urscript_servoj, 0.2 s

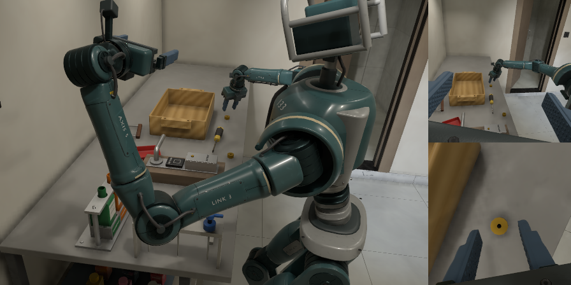R joints 47 74 -52 62 -108 63 29, 471 -667 68, 27 -24 -93, -65 -76 0, 45. L joints 66 40 2 95 -54 91 -27, 398 226 554, 5 -100 -7, -99 -4 -14, 110. Torso joints 393. Base. Camera 7 906 748, 28 -83 -47, -94 -35 6
servoj([0.8257, 1.2859, -0.9087, 1.0802, -1.8909, 1.1019, 0.5044]) # right
rq_move(150) # right
servoj([1.1523, 0.7023, 0.0266, 1.6524, -0.9352, 1.5891, -0.4764]) # left
rq_move(0) # left
set_torso([0.393])
set_base([0.000, 0.000, 0.0000])

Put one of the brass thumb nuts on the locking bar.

servoj([0.8120, 1.2653, -0.9139, 1.0549, -1.8977, 1.0684, 0.4935]) # right
servoj([1.1528, 0.7017, 0.0257, 1.6518, -0.9359, 1.5890, -0.4766]) # left
set_base([0.000, 0.000, -0.0002])
